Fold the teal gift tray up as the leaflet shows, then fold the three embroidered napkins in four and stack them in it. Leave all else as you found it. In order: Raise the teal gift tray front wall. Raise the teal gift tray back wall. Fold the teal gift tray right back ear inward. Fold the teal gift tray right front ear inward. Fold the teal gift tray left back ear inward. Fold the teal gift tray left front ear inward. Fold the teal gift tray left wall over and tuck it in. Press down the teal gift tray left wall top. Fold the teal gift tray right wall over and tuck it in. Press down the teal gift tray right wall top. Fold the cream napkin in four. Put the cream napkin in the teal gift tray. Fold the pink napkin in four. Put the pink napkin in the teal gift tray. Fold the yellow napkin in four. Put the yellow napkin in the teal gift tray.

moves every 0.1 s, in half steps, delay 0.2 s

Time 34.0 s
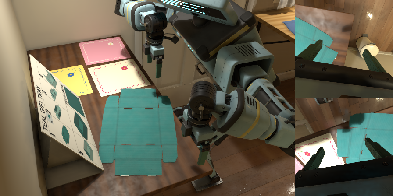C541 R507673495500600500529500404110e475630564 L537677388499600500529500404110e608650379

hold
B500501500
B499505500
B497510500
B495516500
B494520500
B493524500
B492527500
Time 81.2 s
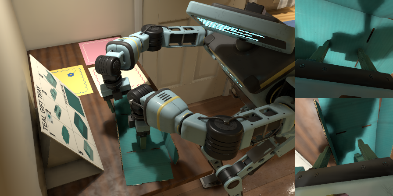C541 R477693453520598504596480520073e504646516 L494706423500600501520501402076e551643371

R503500503500504500493
R508500507499506502487
R513504506499504504500
R515510505499502504494
R518514503501500504500
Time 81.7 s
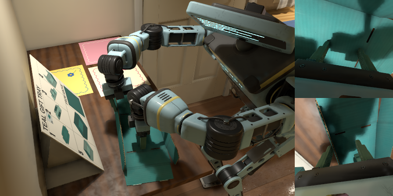C541 R478693454518598503597482518061e504646520 L494706423500600501520501402076e551643371

R518516503500500506500
R516520503500500508500
R516522503500500506500
R516522503499500504500
R513522504499500502500
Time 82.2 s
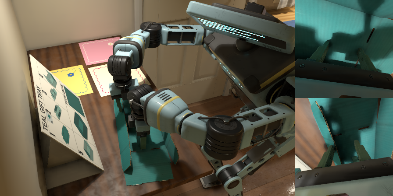C541 R482696455510599502598489517055e503648525 L494706423500600501520501402076e551643371

R510522503500500500500e498502506
R510522503
R510522503
R508522502
hold
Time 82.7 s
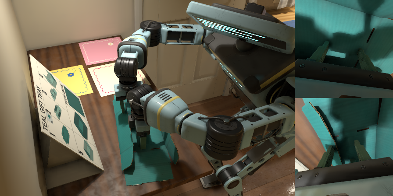C541 R485698455506600500598494517056e503647528 L494706423500600501520501402076e551643371

R506520502
hold
hold
hold
hold
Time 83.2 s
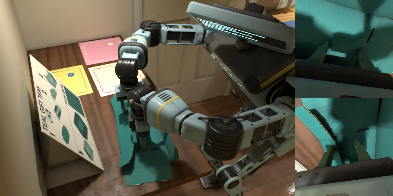C541 R485699455506600500598494517055e503648528 L494706423500600501520501402076e551643371

hold
hold
hold
hold
hold
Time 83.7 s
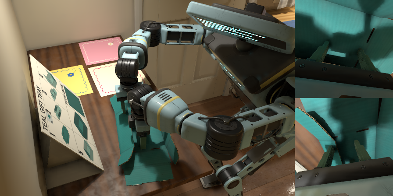C541 R485699455507600500598493517055e503648528 L494706423500600501520501402076e551643371

hold
hold
hold
hold
hold
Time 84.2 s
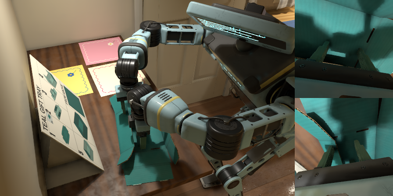C541 R485699455507600500598493517055e503648528 L494706423500600501520501402076e551643371

R500506500
R494498500
R488490498
R482484497
R476484497
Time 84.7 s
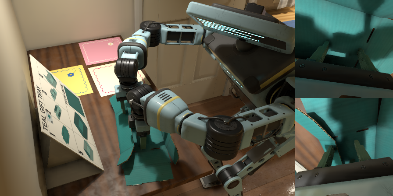C541 R484698455508600501598492517055e503647527 L494706423500600501520501402076e551643371

R474484496
R473488494
R471490493
R473488494501500502500
R475484494501500504500
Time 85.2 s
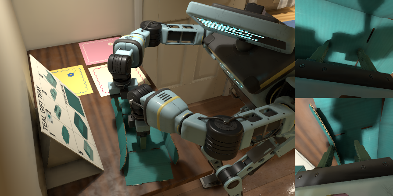C541 R478693454509600501598491517055e503646523 L494706423500600501520501402076e551643371

R476478497499500504500
R475476499499500504489
R467484511499500504500
R456494527499500504481
R450500535499500504500
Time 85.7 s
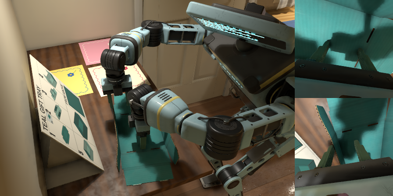C541 R472688453505600501598495517046e504643520 L494706423500600501520501402076e551643371

R452502534501500504491e499494510
R453502532501500504500e500494508
R451500531499500504490e500496506
R450500533499500504500
R455500530
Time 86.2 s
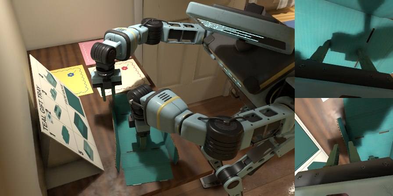C541 R459687462502600500598498517019e504642523 L494706423500600501520501402076e551643371

R471502519
hold
hold
hold
R498518499
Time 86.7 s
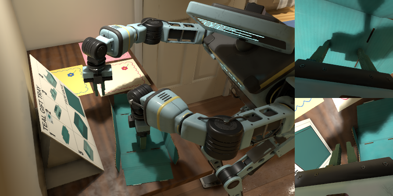C541 R452687468501600500598499518016e504642522 L494706423500600501520501402076e551643371

R499536502
R499550504
R499556502
R511548503
R522534509500500500506
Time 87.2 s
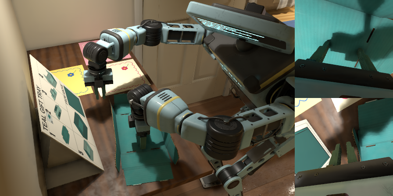C541 R452695468500600500598500518016e503647524 L494706423500600501520501402076e551643371

R529516507e499502537
R532506504500502500518e499496531
R531508501e501500525
R528508496500500500531
R526510489
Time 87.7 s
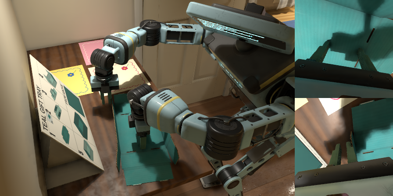C541 R459700470500600500599500517015e503648533 L494706423500600501520501402076e551643371

R526510483501498498528
R526510475
R530510463499498498508
R530510450499500498500
R528512442
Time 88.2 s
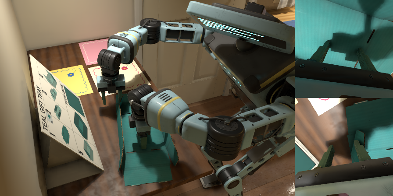C541 R464699469498600501598501517060e503648534 L495705422501600501519501402074e551643370

R527512433 L493524508498498499503
R523512432 L495524509498498499503
R515512444
R508512452496504501488e503502470
R502514459e503498470
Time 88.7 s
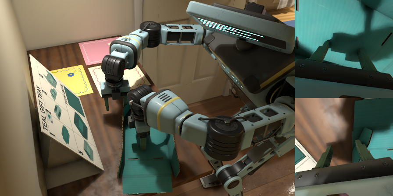C541 R469699458500600502598500519063e503648524 L494706422500600501520501402076e551643370

R500514465498504501477 L499518502
R500516465
R501516469499502502491
R499506481
R499500489
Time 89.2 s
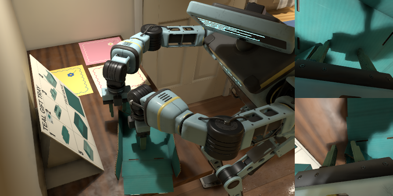C541 R471701449501600500598499518031e504648517 L494706422500600501521501402075e551643370

R497500495
hold
R496502499500500500493
hold
hold
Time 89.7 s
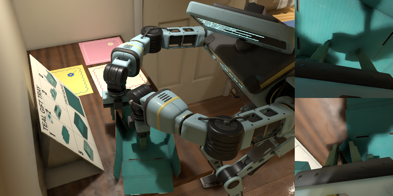C541 R471701447500600500598500517023e504648516 L494706422500600501521501402075e551643370

hold
R499502502500502500505
R501502502500506500522
R507500506500512500500
R511500514500514500514
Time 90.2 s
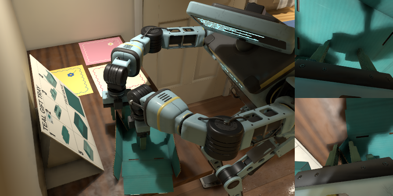C541 R472701447500600500599500515042e504648516 L494706422500600501521501402075e551643370

R511498526500512500500
R510494535500508500503
R507486540
R505478539
R503464532
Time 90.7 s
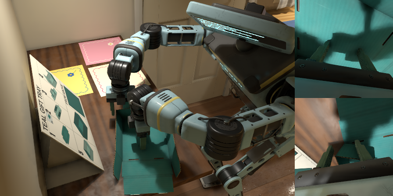C541 R475699454499600500600501506059e503648525 L494706422500600501521501402075e551643370

R503454526501500498494e501472523
R507460519e502472520
R514472517501500498493
R526482516
R537486517500500500494
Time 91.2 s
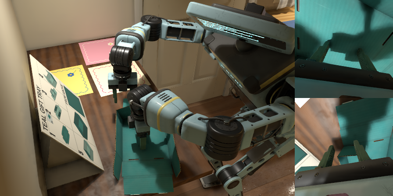C541 R477689461500600500600500506047e503642533 L494706422500600501521501402075e551643370

R545488518 L499514502
R551490519500500500494 L499510502
R552494520 L499502502
R553496518501500498497 L502494501
R550498515500500500500e504494522 L503490497
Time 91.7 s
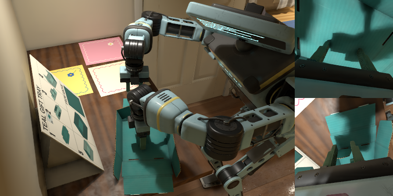C541 R490685466499600500600501506035e504641541 L494705422500600501521501402076e551643371

R548500514501500504497e504490520 L505490489
R547502512500500506500e504494516 L508494480
R547502510500500508497e503496511 L512496474
R545502509500500508500e503494511 L511498476500504500500
R546504508500500506497e502492507 L510500480500508500500
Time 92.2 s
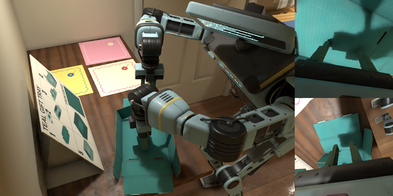C541 R503685470494600500600506506026e505639546 L496703419500600500521500402076e553642367

R546506506500500506500 L508502481500510500500
R549508504500500508497 L507502483500510500500
R549508502500500508500 L507502485500510500500
R548510500500500508497 L506504487500510500500e507494492
R546512499500500506500 L505506491500510500500
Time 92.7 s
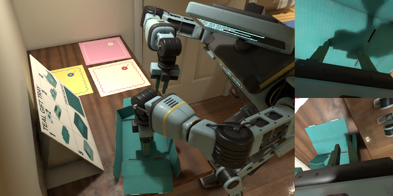C541 R517687472486599499599514506020e505638546 L498704414500600500512500401076e556642363

R544512501500500506500 L502508494500508500500
R537512501500500506500 L501514498
R530510499 L500520500
R520506498499500502500 L500518500
R511504499499498502497 L500522500
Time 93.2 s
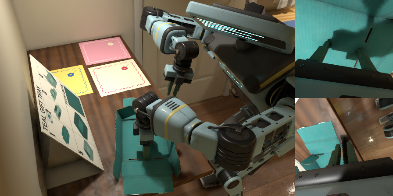C541 R528690472480598499598520506017e505637541 L499706412500600501506501400076e557642362

L500522500499500498500
R500502500
R498502499
hold
hold
hold
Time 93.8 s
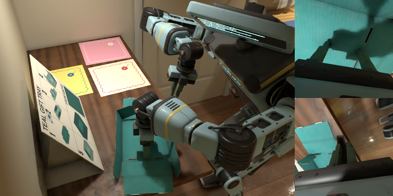C541 R529690472479598498598521507014e504637540 L499706412500600501506501400076e557643362

R495524503
R494546507
R491552508
R488544505500500500509e500518506
R484528504e501508511
R478512504500500500515e500510513
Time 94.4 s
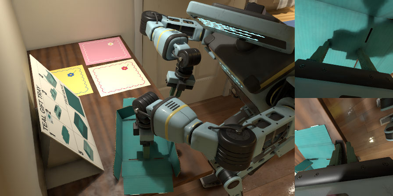C541 R528700473479598499598521507021e504643541 L499706412500600501506501400076e557642362

R477506501e500508513
R475502499500500500514
R476504495
R480506492500500500512
R479504487501502498500
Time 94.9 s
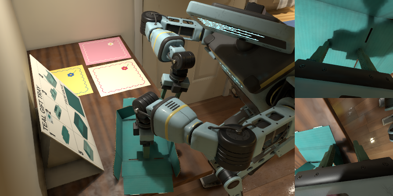C541 R523702473479598499598521507050e504644544 L499706412500600501506501400076e556643362

R479504485499500496510
R483504480500500492500
R484502478500500492508
R486500469500498492500
R489500467501498490500
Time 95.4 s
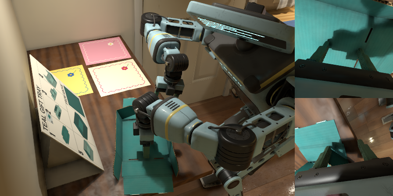C541 R518702469483599499598517506080e504645542 L499706412500600501506501400076e557643362

R494502477
R498504491
hold
hold
hold
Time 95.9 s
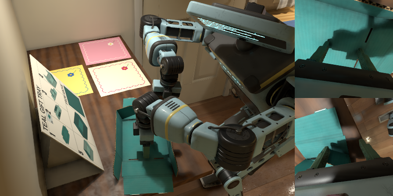C541 R516702464487599499599513507080e503646539 L499706412500600501506501400076e557643362

R495498482500500494503
R493496467500500487503
R493498462502500488500
R494498465501500490495
R495498467501500490500e500494473
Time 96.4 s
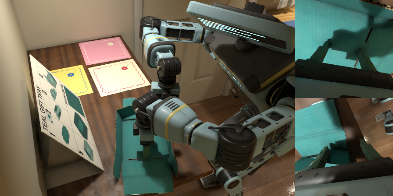C541 R516701459494600500600506507083e503647534 L499706412500600501506501400076e557643362

R495498467500500492488e500496471
R493500469
R492502470501500498485
R492500470
R494502473498500499486
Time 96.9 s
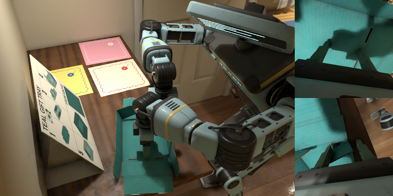C541 R515701450500600500600500506052e503647526 L499706412500600501506501400076e556643362

R495502475
R499502477500500500490
R503500478
R502500480499500502490
R505502483
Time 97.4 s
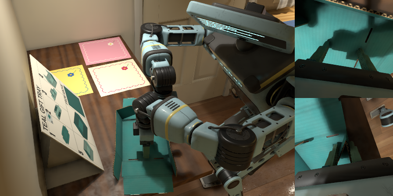C541 R515701444500600500600500506029e504647520 L499706412500600501506501400076e557643362

R502502486500502500490
R503502490498500499493
R498500491498500501500
hold
hold
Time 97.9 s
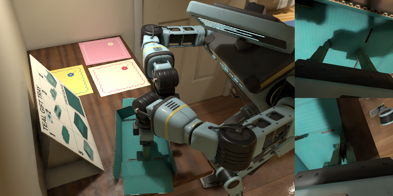C541 R517701441501600500600499507013e504647517 L499706412500600501506501400075e557643362

R496502499
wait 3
R494502507500500500516
R490502514500500500537
R486500525
R488498532500500500531
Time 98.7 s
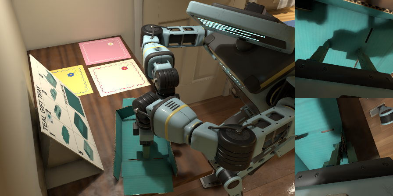C541 R516701443500600500600500506032e504647518 L499706412500600501506501400075e556643362

R494498542e496492541
R498496548
R500488548
R501482544
R500480529
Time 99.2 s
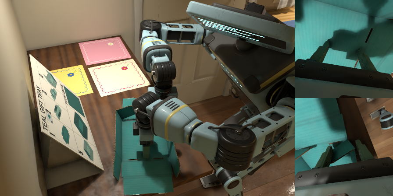C541 R515699454500600500600500506063e503646530 L499706412500600501506501400076e556643362

R496480513
R494466507
R491452508
R489454507
R487464502498500499500
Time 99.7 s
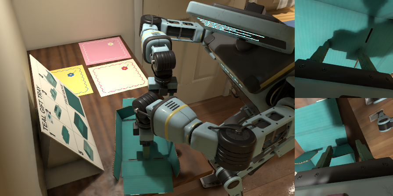C541 R514690459500600500600500506063e503642535 L499706412500600501506501400076e556643362

R475476494494500498500e502488507
R460484486492500500500e501492502
R444490477490500499500e500500500
R433492472490500499497
R428494470490500499500
